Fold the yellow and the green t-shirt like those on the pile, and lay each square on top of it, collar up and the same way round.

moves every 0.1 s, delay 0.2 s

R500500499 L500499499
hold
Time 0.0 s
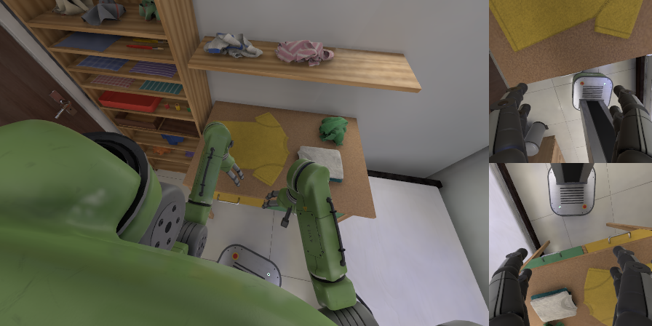C558 R535658299500600500410500543126t518426647i518574647m482574647r482426647e549619227 L477673343500600500590500457126t518574647i518426647m482426647r482574647e460630271 E526559

hold
L500500499
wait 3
B501501501
B508505507
B519512517
B531521528
B541528537
B548533543
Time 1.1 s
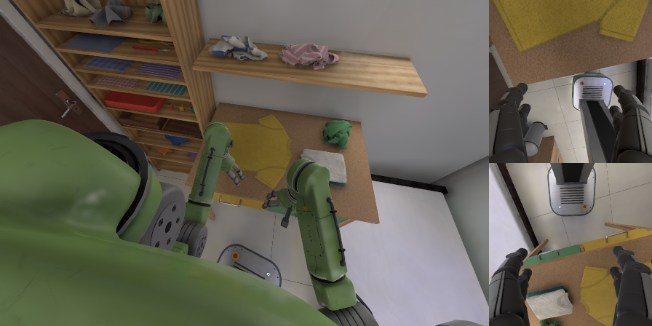C558 R535657301500600501410499543126t518426647i518574647m482574647r482426647e548619231 L477672345500600501590501457126t518574647i518426647m482426647r482574647e459630275 E526559

B551535546
B551535546
B547533544
B541529538
B533522530
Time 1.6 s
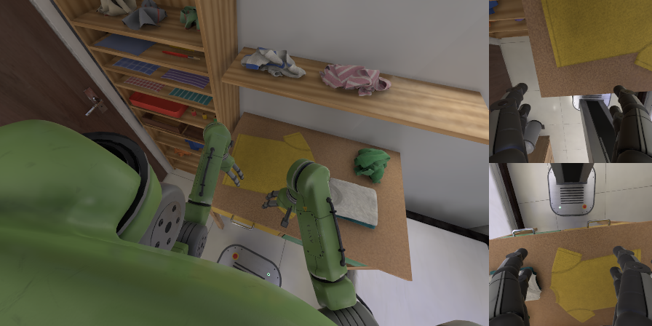C559 R535658298500600499410500543126t518426647i518574647m482574647r482426647e548619225 L477674342500600499590500457126t518574647i518426647m482426647r482574647e460629268 E526559

B522514520
R502499496 B510507510
hold
hold
hold
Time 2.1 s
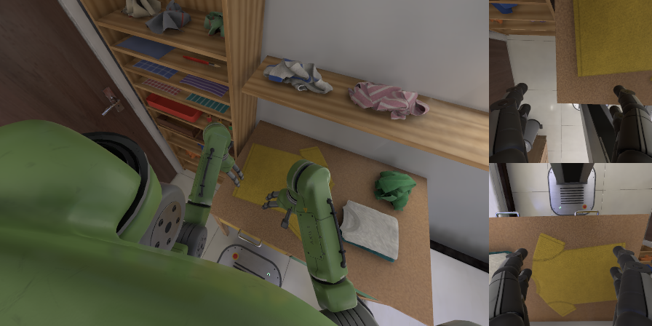C559 R535658297500600500410500543126t518426647i518574647m482574647r482426647e549619224 L477673342500600500590500457126t518574647i518426647m482426647r482574647e460629268 E526559

hold
hold
hold
hold
hold
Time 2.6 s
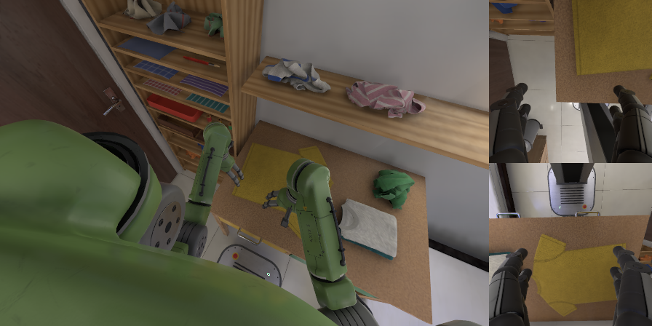C558 R535658299500600500410500543126t518426647i518574647m482574647r482426647e549619227 L477673343500600500590500457126t518574647i518426647m482426647r482574647e460630271 E526559

hold
E499500
E483499
E456498
E426496
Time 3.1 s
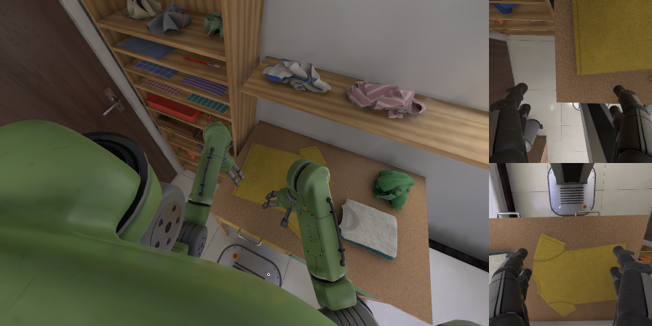C558 R534657300500600500409500542126t518426647i518574647m482574647r482426647e549619228 L476673343500600500591500458126t518574647i518426647m482426647r482574647e460630271 E525559

E410495
E415495
E441497
hold
hold
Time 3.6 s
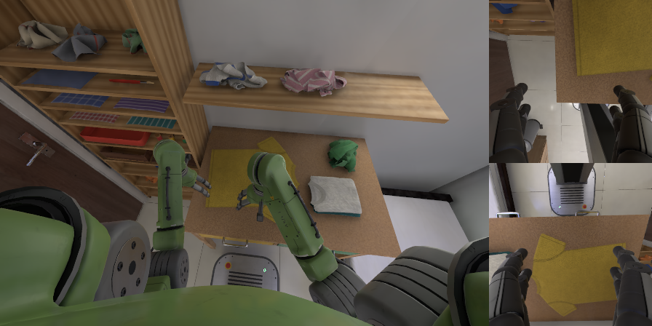C557 R507658308500600500400500504126t518426647i518574647m482574647r482426647e548619247 L437673326500600500600500496126t518574647i518426647m482426647r482574647e450630252 E502557

hold
hold
hold
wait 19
R503501500501500500500t500502500i500498500m500498500r500502500 L502499499500508500500t500498500i500502500m500502500r500498500
R505502500t500504501i500494502m500494502r500506502 L503499500501515501500t500496501i500507502m500507502r500493502
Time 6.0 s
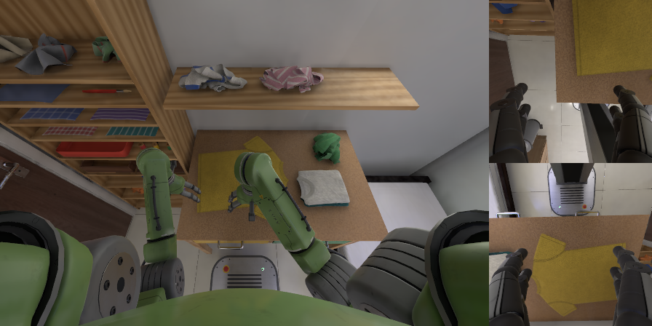C557 R504658308500600500400500500126t518426647i518574647m482574647r482426647e548619250 L433673323500600500600500500126t518574647i518426647m482426647r482574647e449630250 E500557

R506503499501499500500t500502500i500498500m500498500r500502500 L503500500501518501500t500498500i500502500m500502500r500498500
R506503500502499500500t500503501i500495502m500495502r500505502 L504500499501519501500t500496501i500505502m500505502r500495502
R506503500502499500500t500512503i500482504m500482504r500518504 L504499499501519501500t500487503i500518504m500518504r500482504
R506503500502499500500t500503499i500498499m500498499r500502499 L504499500501519501500t500497499i500503499m500503499r500497499
R506503500t500500498 L503500500501519501500t500500498
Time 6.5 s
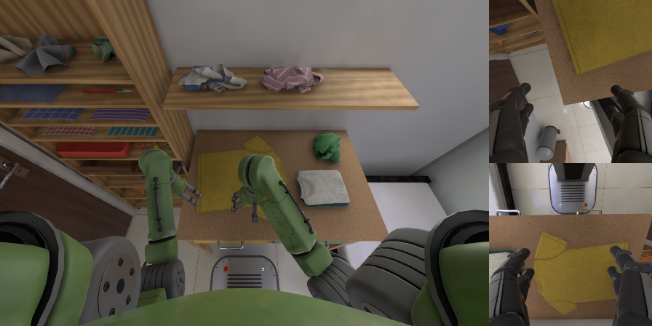C557 R507659309500600502400500499115t518433648i518565649m482565649r482435649e549621248 L435673323499600502595502469115t518566648i518435649m482435649r482565649e449632249 E500557

R506503500502499500500t500498498i500505497m500505497r500495497 L503500500501518501500t500503499i500495498m500495498r500505498
R506503500t500501501i500499500m500499500r500501500 L503499500501518501500t500489502i500515502m500515502r500485502
R506503499t500510502i500486502m500486502r500514502e501501498 L503499500501519501500t500496500i500503499m500503499r500497499e500507500
R506503500502500500500t500504499i500500499m500500499r500500499 L504500499501519501500i500498499m500498499r500502499
R506503500502499500500t500503498i500500498m500500498r500500498 L504500499501518501500t500497500i500501500m500501500r500499500
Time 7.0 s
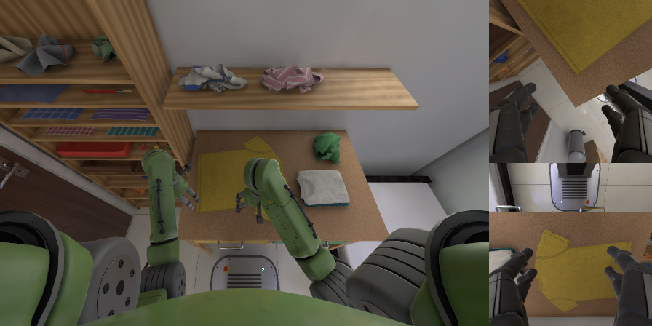C557 R510661309500600505400500497108t518437648i518561648m482561648r482439648e551622245 L436673324497600504579505439099t518559648i518444649m482444649r482556649e450634249 E500557

R506503500502499500500t500499499i500504499m500504499r500496499 L503499499501518501500t500501499i500499499m500499499r500501499
R506503500t500504501i500490501m500490501r500510501 L503499500501519501500t500499500i500502500m500502500r500498500
R505503500502499500500t500501500i500499500m500499500r500501500 L503500500500519501500t500489500i500515500m500515500r500485500
R505503500502499500500t500503500i500497500m500497500r500503500 L503499500501518501500t500496499i500501499m500501499r500499499
R506503500t500512500i500486500m500486500r500514500 L504500500501518501500t500501499i500498499m500498499r500502499
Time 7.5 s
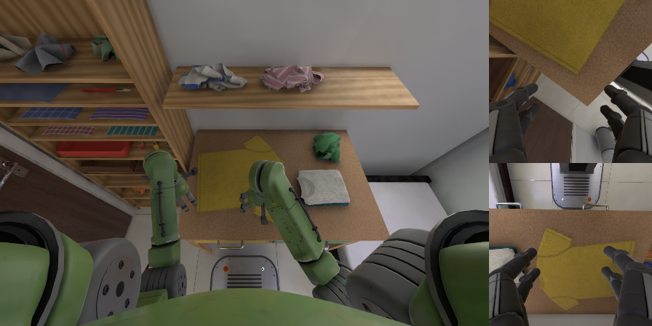C557 R513662310499600508400500496098t518442647i518556648m482556648r482444648e552624243 L438672324497600506553507416096t518557648i518445648m482445648r482555648e450635248 E500557

R506503500502500500500t500503500i500498499m500498499r500502499 L504500500501519501500t500497500i500504500m500504500r500496500
R506503500502499500500t500501500i500500499m500500499r500500499 L503499500501519501500t500501500i500501499m500501499r500499499
R506503500502499500500t500501500i500497500m500497500r500503500 L503499499501518501500t500497500i500503500m500503500r500497500
R506503500t500499499i500499499m500499499r500501499 L503499499501518501500t500489500i500513500m500513500r500487500
R506502500501499500500t500503500i500498500m500498500r500502500 L503500500500519501500t500496500i500502500m500502500r500498500
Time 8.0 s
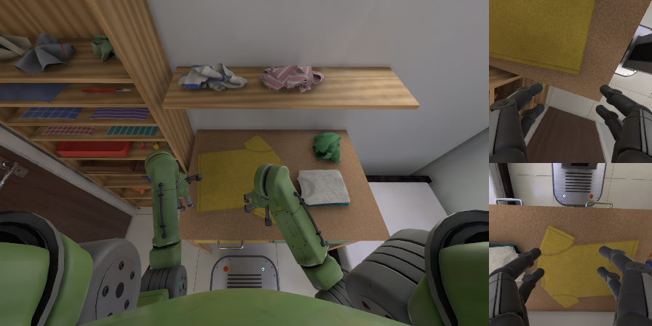C557 R516664310499599511400500494088t518448647i518552647m482552647r482448647e553625240 L440672324498600509521509403089t518554647i518448647m482448647r482552647e450637247 E500557

R506503500502499500500t500505500i500494500m500494500r500506500 L503500500501519502500t500496500i500507500m500507500r500493500
R505503500t500502500i500498500m500498500r500502500 L503500500501518503500t500503499i500497499m500497499r500503499
R505503500502499500500t500502500i500496500m500496500r500504500 L502499500501518503500i500501499m500501499r500499499
R506503500t500508499i500488499m500488499r500512499 L502499500501518503500t500496500i500508499m500508499r500492499
R506503500502500500500t500503500i500499500m500499500r500501500 L503500500501518503500t500499500i500501500m500501500r500499500
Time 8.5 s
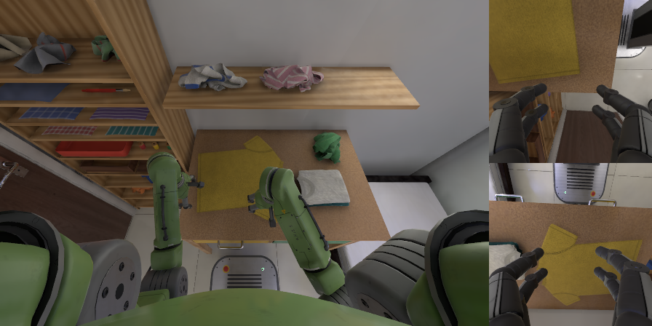C557 R519666311499599514400500493078t518452647i518546647m482546647r482454647e554626238 L441672325497599512484511402078t518549646i518455646m482455646r482545646e450639247 E500557

R506503500502500500500t500505500i500493500m500493500r500507500 L503500500501518504500t500494500i500506500m500506500r500494500
R506503500502499500500t500501500i500503500m500503500r500497500 L502500500501518504500t500497500i500498500m500498500r500502500
R506503500t500502500i500500499m500500499r500500499 L502499500501518503500t500498500i500501500m500501500r500499500
R505503500501499500500t500501500i500501500m500501500r500499500 L503500500501518503500t500498500i500499500m500499500r500501500
R506503500502499500500t500503500i500498500m500498500r500502500 L503500500501518503500t500497500i500502500m500502500r500498500
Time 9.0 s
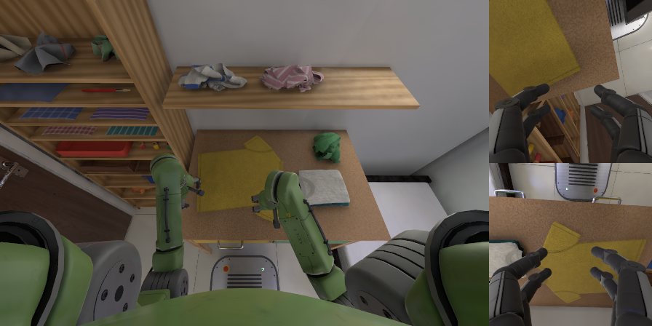C557 R522667311498599516400500492067t518458647i518541647m482541647r482459647e555627235 L442672325495599514455511412068t518543646i518459646m482459646r482541646e450641246 E500557

R506503500i500495500m500495500r500505500 L502500500501518503500i500504500m500504500r500496500
R506503500502500500500t500508499i500488499m500488499r500512499 L502499500502518503500t500492500i500512499m500512499r500488499
R505503501502499500500t500501500i500499500m500499500r500501500 L502500500501517503500t500496500i500502500m500502500r500498500
R506503500502499500500t500507499i500491499m500491499r500509499 L502500500501518503500t500493499i500509499m500509499r500491499
R506503500t500501501i500502501m500502501r500498501 L502499500501518504500t500499500i500498501m500498501r500502501
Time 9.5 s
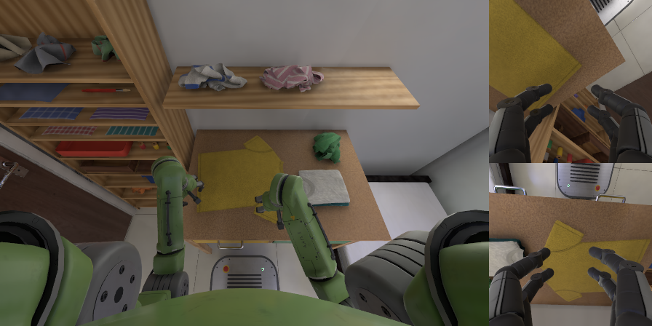C557 R525669312498598519400500490054t518464646i518534646m482534646r482466646e556628232 L443672326495598518428509431054t518536647i518466646m482466646r482534646e450642244 E500557

R506503500502499500500t500502500i500499500m500499500r500501500 L502499500501518504500t500498500i500501500m500501500r500500501
R505503500t500501501 L503500500501518503500
R505503500502499500500t500503500i500498500m500498500r500502500 L503500500501518503500t500498500i500502500m500502500r500498500
R506503500i500496500m500496500r500504500 L502500500502518503500t500498500i500504500m500504500r500495499
R506503500502500500500t500508498i500488498m500488498r500512498 L502500500502518503500t500492499i500511498m500511498r500488497
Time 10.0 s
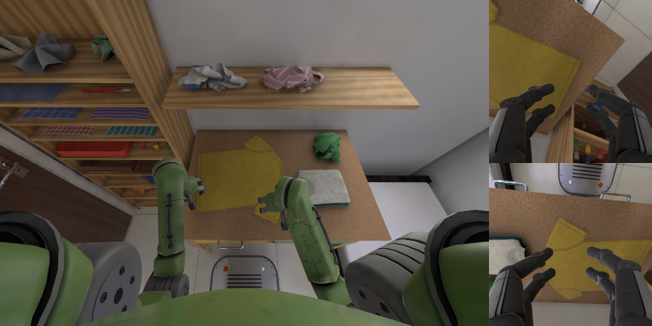C557 R528671312497597522401500489049t518467647i518533646m482533646r482467646e556629229 L445672326495598521409505459050t518533646i518468646m482468646r482533647e450644243 E500557

R506503501t500501500i500499500m500499500r500501500 L502499500501518503500t500496500i500502500m500502500r500497500
R505503500501499500500t500507498i500491498m500491498r500509498 L502499500501517503500t500494499i500508499m500508499r500491499
R503501500501499500500t500499501i500503501m500503501r500497501 L501500500501510502500t500501501i500497501m500497501r500503501
R501500500i500503501m500503501r500497501 L500500499500503501500
Lr500505501
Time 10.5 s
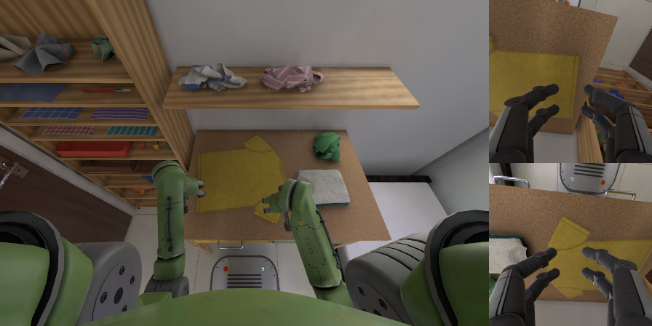C557 R530672313497597524401500488034t518474645i518524645m482524645r482476645e556629227 L446672327497597525401500487035t518527646i518476646m482476646r482524646e450645242 E500557

L500500499500500500500
hold
hold
R500500499 L500500500
R500504499e500504500 L500503500e500504501
R500510499e500511500 L500510500e500511500
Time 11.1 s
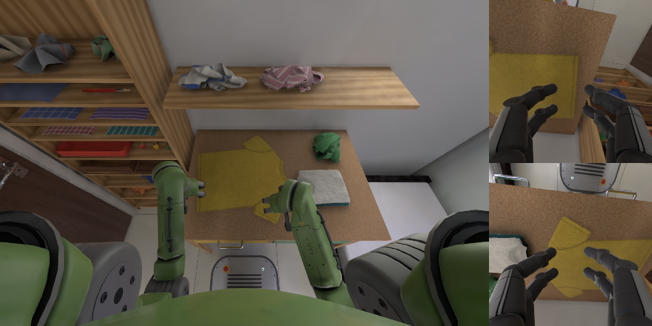C557 R530672313497597525401500488041t518471647i518529646m482529646r482471646e556629227 L446672327497597525401500488041t518529647i518472646m482472646r482528647e450645242 E500557

R500517500e500518500 L500517499e500518500
R500523500e500522499 L500524499e500522499
R500529499e500524499 L500528500e500524498
R500527499e500524499 L500527500e500524499
R500524500e500524500 L500524499e500523499
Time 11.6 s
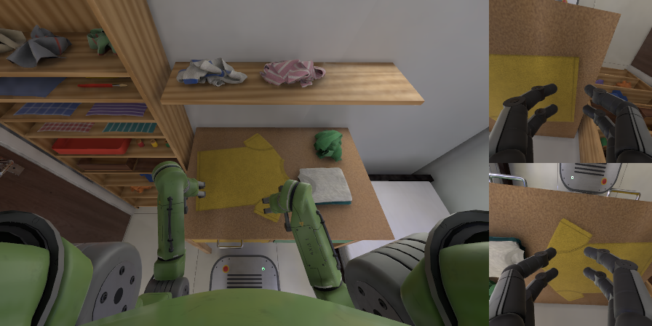C557 R530673313497597525401500488041t518471647i518529646m482529646r482471646e556631226 L446673326497597524401500488041t518529647i518472646m482472646r482528647e450646241 E500557

R500523500e500523500 L500523499e500523499
R501523499e500523500 L500522499e500523500
R500522499e500523500 L500522500e500523501
R500522499e500523500 L500522500e500523500
R500520500e500522500 L500521500e500522501
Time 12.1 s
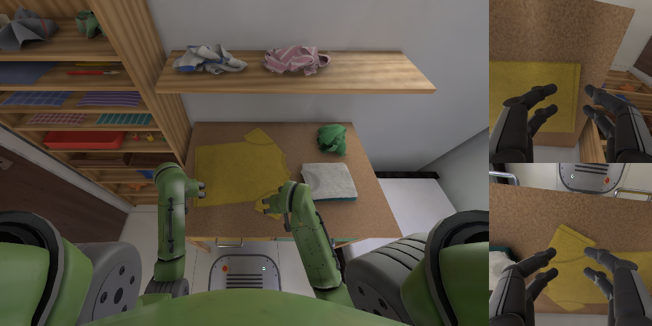C557 R531674313497597525401500488041t518471647i518529646m482529646r482471646e556631226 L446674327497597525401500488041t518529647i518472646m482472646r482528647e450646241 E500557

R500516500e500521501 L500516499e500521502
R500509500e500514501 L500509499e500515502
hold
hold
hold
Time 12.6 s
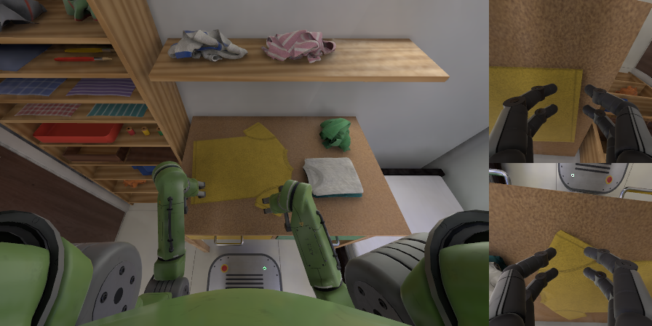C557 R530672313497597525401500488041t518471647i518529646m482529646r482471646e556629226 L446672326497597525401500488041t518529647i518472646m482472646r482528647e450645242 E500557

hold
R500503500503506500500 L502503500503500500500
R499506502507512499500e508512495 L503506501506500501500e500501493
R499507502509514499500 L503508500508500501500
R499507503509514499500 L503507500509500501500
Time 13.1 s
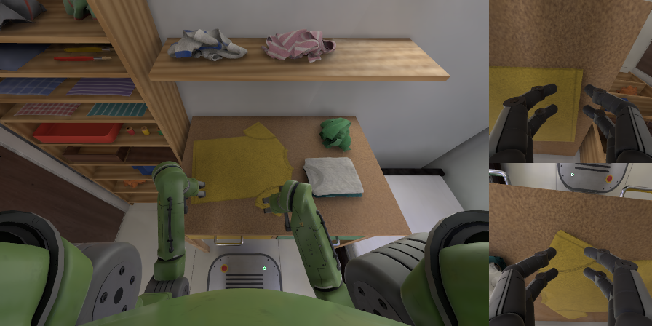C557 R531673313499596527400501494041t518471647i518529646m482529646r482471646e557631225 L446673327497596527401500488041t518529647i518472646m482472646r482528647e450645239 E500557

R499506503508514499500 L503506500509500501500
R499507503508514499500 L503507500509500501500
R499507502508514499500 L502507501509500501500
R498507502508514499500 L502507501509500501500
R498507503508514498500 L503507501508500501500
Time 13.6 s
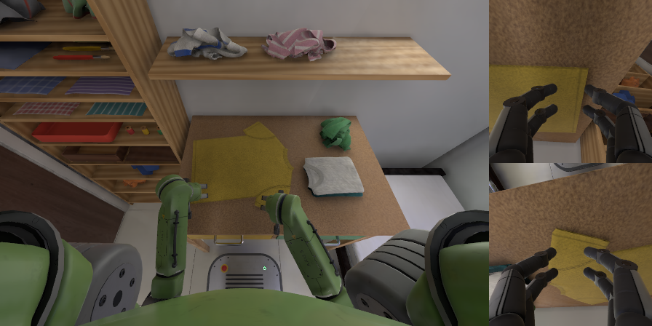C557 R530676315510591541402502520041t518471647i518529646m482529646r482471646e563634225 L448676328495591541401500488041t518529647i518472646m482472646r482529647e449645229 E500557

R499508503508513498500 L503508500508500501500
R499509502505508500500e504508505 L502510500505500501500e498496487
R500512500502503500500 L501511499
R500513500 L500512500501500500500
R500512500 L500512499
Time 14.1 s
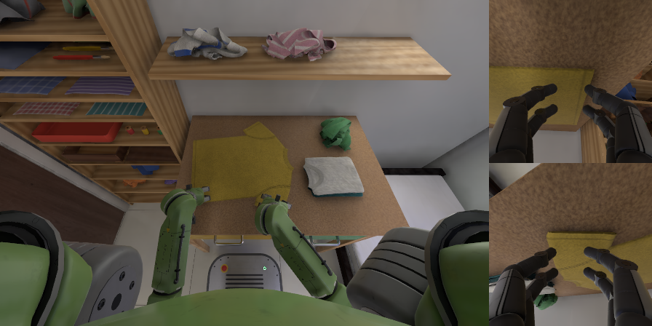C557 R530680317520585548408500539041t518471647i518529646m482529646r482471646e566637228 L449680329493585551401500488041t518529647i518472646m482472646r482529647e447643221 E500557

R500508499 L500508500
hold
hold
hold
R500502500 L500502499
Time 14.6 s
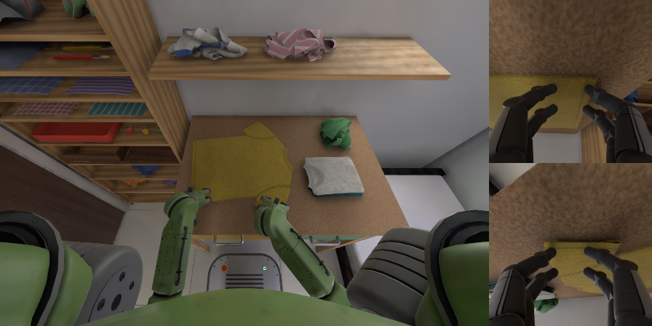C557 R530684317521585548408500539041t518471647i518529646m482529646r482471646e566638228 L449684329494585552401500488041t518529647i518472646m482472646r482529647e447643220 E500557

R500503500 L500503499
L500503500
R500501500
hold
hold
R500501500 L500501500
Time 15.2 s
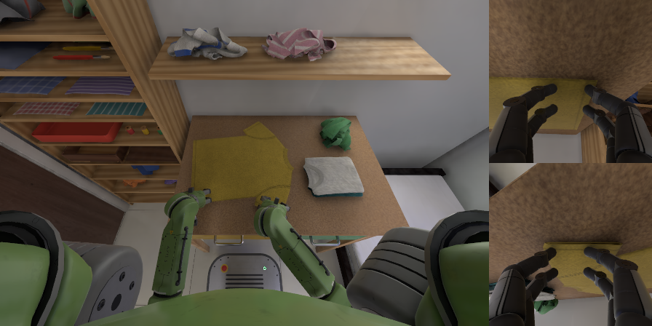C557 R530685317521585548408500539041t518471647i518529646m482529646r482471646e566638228 L449685329493585552401500488041t518529647i518472646m482472646r482529647e447643220 E500557

R500502500 L500502500
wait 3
Ri500501501 Li500499500
hold
Lt500501499i500498501
Rt500501500i500499500m500499500r500501500 Lt500499499i500499501m500501500r500499500
R501502500t500504499i500495499m500495499r500505499 Lt500498500i500502500m500502500r500497500
Rt500509498i500487497m500487497r500513497 L501502500t500491498i500511497m500512497r500488497
Rt500517495i500475492m500476492r500524492 L502502500t500483495i500523492m500523492r500476492
Rt500524491i500466485m500468486r500532486 L502501500t500475490i500535485m500533485r500467484
Rt500521492i500472487m500474488r500526488 L503500500t500479492i500529487m500527487r500472487
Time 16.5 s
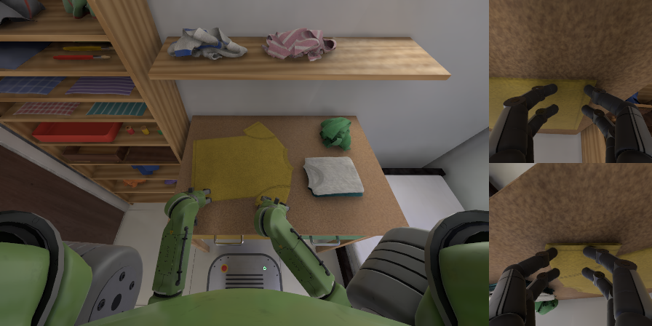C557 R530686317520585548408500539028t518477645i518522645m482520645r482480645e566638228 L449686329494585552401500488031t518523645i518477645m482479645r482521645e447643220 E500557

Rt500510498i500488497m500489497r500511497 L503499500t500489497i500515495m500515495r500486495
Rt500506499i500492499m500493499r500507499 L502499500t500491498i500511497m500511497r500489497
Rt500505500i500495500m500495500r500505500 L502500501t500491498i500510497m500511497r500490497
L502500501
Ri500496499m500495499r500505499 L503500500t500491497i500510496m500510496r500490496
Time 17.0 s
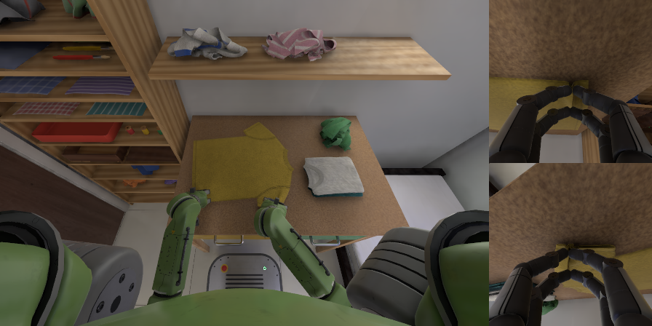C557 R530686317521585548408500539000t518490643i518505641m482506641r482494641e566638228 L450686329493585552401500488000t518510643i518494641m482494641r482505641e446643221 E500557

Rt500508497i500492497m500491497r500509497 L503500500t500489495i500514494m500514494r500486494
Ri500491497 L503500500t500488495i500515494r500485494
Rt500515493i500483492m500482491r500518491 Lt500481491i500523487m500523487r500477487
Rt500517492i500480490m500480489r500520489 L502500501t500480489i500524485m500525485r500475485
Rt500521489i500475485m500474484r500526484 L503501501t500479489i500525485
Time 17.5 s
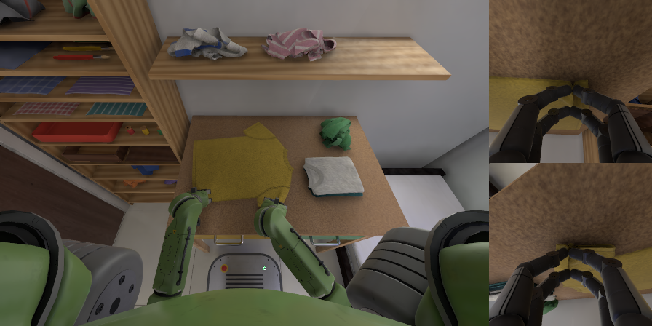C557 R530686317521585548408500539000t518490645i518505642m482505643r482495643e566638228 L452686329493585552401500488000t518509644i518494642m482494642r482505643e446643221 E500557

Ri500474485m500474484r500526484 L503501501i500526485m500525485r500475485
Rt500521488i500474484
Rm500473484r500527484 L501500500r500474484
Rt500519489 Lt500479488i500526484m500526484
Rm500473483r500527483
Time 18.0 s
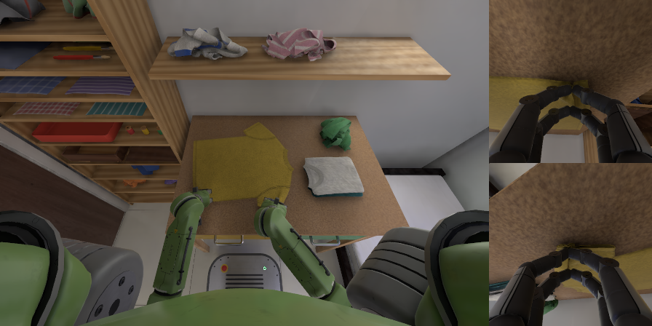C557 R530686317521585548408500539000t518493644i518502642m482505643r482495643e566638228 L453686329494585552401500488000t518509645i518494643m482495643r482505643e445643221 E500557

Ri500475484
Rr500528482
Rm500472482
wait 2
R500493502499499500500 L500497501499500500500
R500482504499498501500 L500491503498500500500
R499475508498497501500 L500487505497500499500
R499474510498497500500t500521488 L499485506497500499500
R498475512498496500500t500496502i500508504m500506503r500494503 L499486506496500500500
R498475514498495501500t500500502i500503504m500501503r500499503 L499487507496500500500
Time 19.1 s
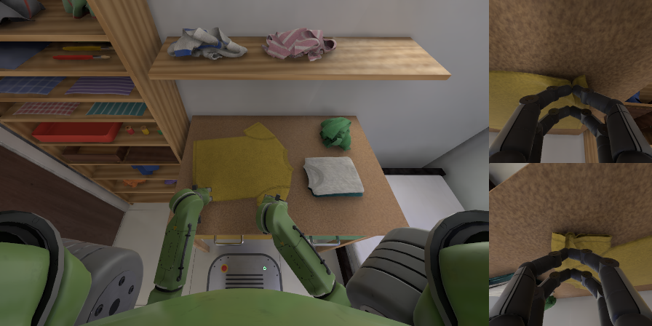C557 R530678319518586547407500536000t518493644i518502642m482505643r482495643e563637229 L452682330494587549401500488000t518509645i518494643m482495643r482505643e446644226 E500557

R498476517499494501500 L499487508496500500500
R498477518499493500500t501504500i500499502m500497501r500503501 L499488509497500500500
R497479520498493500500t501504499i500496499m500495498r500505498 L499488510497500499500
R497482520498493500500t500514493i500481490m500480489r500520489 L499490510496500499500
R498488513499495500500t500512494i500484492m500483491r500517491 L499494506
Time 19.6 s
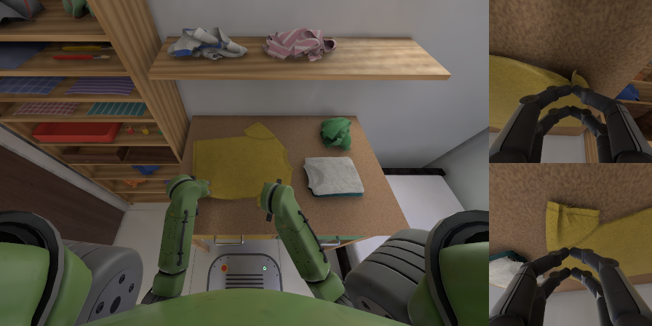C557 R528665329512588546403500525000t519493647i518506647m482507647r482493647e555636237 L452675335495590543401500488000t518509645i518494643m482495643r482505643e448645236 E500557

Rt500504498i500495498m500494498r500506498
Rt500502499i500497499m500496499r500504499
Ri500497499
Rm500496498r500504498
hold
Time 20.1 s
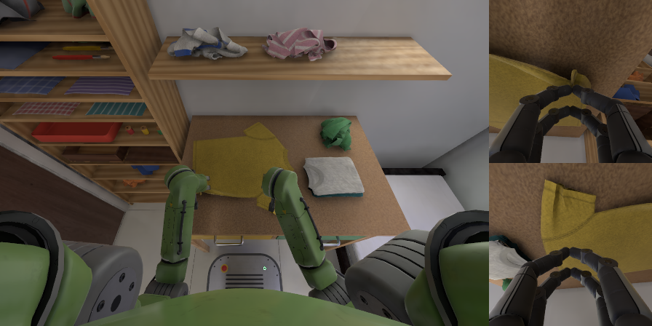C557 R528662332510589545402500520000t518493647i518505646m482506647r482494647e553636240 L452673336495591541401500488000t518509645i518494643m482495643r482505643e449645239 E500557

hold
Ri500497498
hold
hold
R500503496499502500500m500496498r500504498
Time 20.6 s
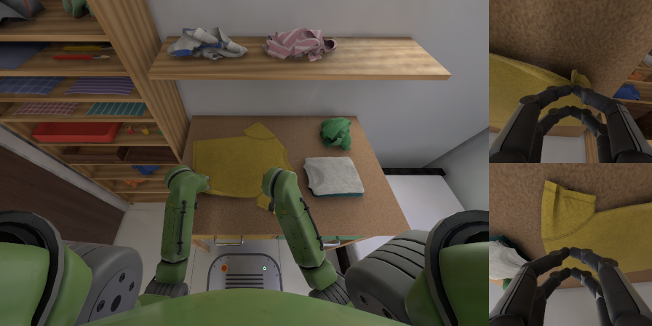C557 R528662332510589545402500521000t518493646i518506646m482506646r482494646e553636240 L452673336495591541401500488000t518509645i518494643m482495643r482505643e449645239 E500557

R499507493498504501500t500501499i500499500m500498499r500502499
R499509491497504501500t500495500i500506501m500505500r500495500
R499509491497504501500t500496500
R499510492497505501500t500491500i500510500m500510500r500490500
R498510492497505501500t500497500i500504500m500505500r500495500
R498509491497504501500t500493500i500508500m500508500r500492500
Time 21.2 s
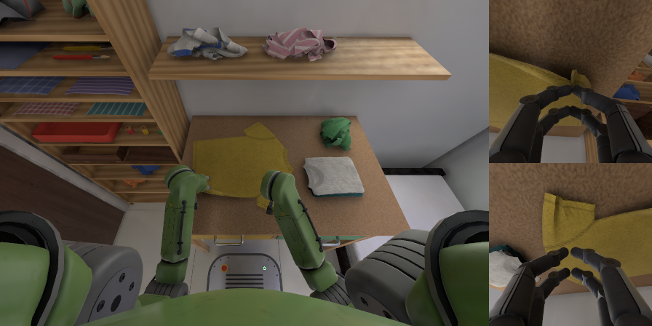C557 R527666328511591541404500527006t518489646i518510647m482510646r482490646e554636239 L452673336495591541401500488000t518509645i518494643m482495643r482505643e449645239 E500557

R498509491497504501500t500497500i500504500m500504500r500496500
R499509492497504501500t500492500i500509500m500508500r500492500
R499509492498505501500t500497500i500504500m500503500r500497500
R499510491498505501500t500493500i500507500m500507500r500493500
R499509492497504501500t500490500i500510500m500511500r500489500
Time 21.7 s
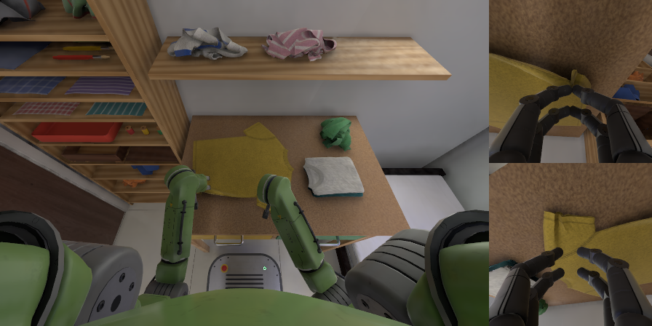C557 R527671324513593535406500535025t518479646i518520646m482520646r482480646e554637238 L452673336495591541401500488000t518509645i518494643m482495643r482505643e449645240 E500557

R499505495t500485500i500515500m500515500r500485500
R500501498t500487500i500514500m500513500r500486500
Ri500509500
Rt500497500r500496500
R500501499i500501500
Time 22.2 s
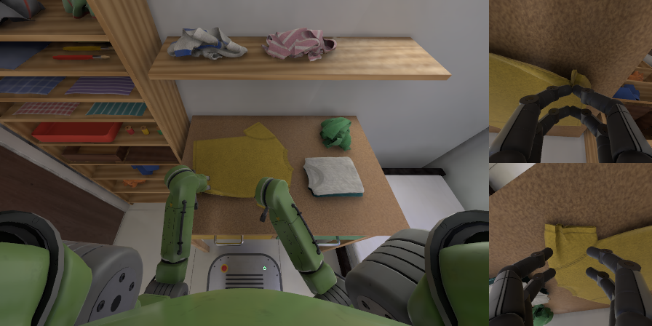C557 R526674321514594532408500539058t518463646i518537647m482536646r482464646e555637238 L452673336495591541401500488000t518509645i518494643m482495643r482505643e449645239 E500557

R501509499
R501517499t500501500i500499500m500499500r500501500
R501522499m500500501
R502521498
R501515499
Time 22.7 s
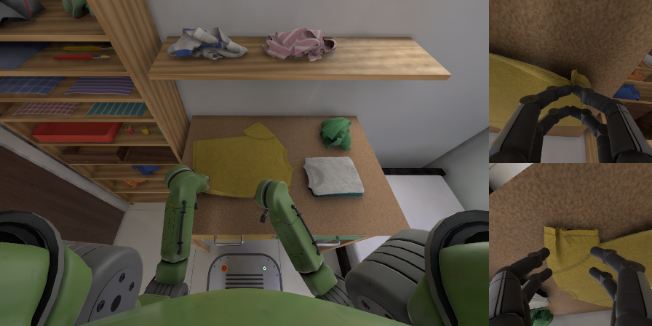C557 R526679321514594531408500539061t518461646i518538647m482538646r482462646e555639237 L452673336495591541401500488000t518509645i518494643m482495643r482505643e449645240 E500557

R500509499
R500507499m500500499
R501506499
R500503499
R500501499
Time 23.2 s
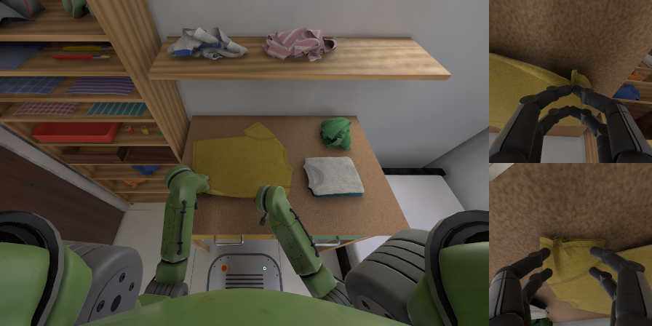C557 R527686321514594532408500539060t518462647i518538647m482538647r482462646e556640235 L452673336495591541401500488000t518509645i518494643m482495643r482505643e449645240 E500557

hold
Rt500503500i500497500m500497500r500503500
Rt500506499i500491499m500491499r500509499
Rt500513498i500481497m500482497r500518497
Rt500517497i500476495m500477495r500523495
Rt500512498i500484497m500485497r500515497
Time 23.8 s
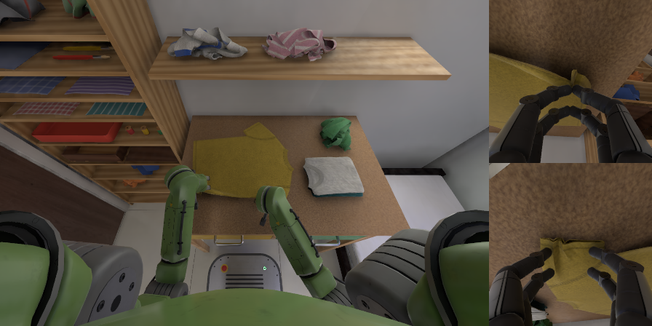C557 R527686321513594532408500539039t518471645i518526645m482526644r482475645e556640235 L452673336495591541401500488000t518509645i518494643m482495643r482505643e449645240 E500557

Rt500507500m500493500r500506500
Ri500499501m500500501
Rt500499501i500504502m500504502r500496502
Rt500493502i500510503m500510503r500490503
Rt500490502i500514503m500513503r500487503
Rt500490502m500511502r500489502
